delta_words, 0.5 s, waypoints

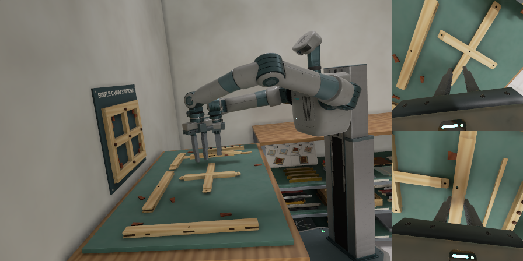R 81 399 1515, 0 100 0, 12 0 99, 39. L -16 341 1222, 0 100 0, 86 0 52, 33. Base. Camera 1314, -2 17 98, 99 12 0

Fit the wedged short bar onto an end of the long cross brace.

R left 2 down 13 near 9 tipaway 0 close 39 L right 1 up 1 away 1 tipaway 0 B500500500
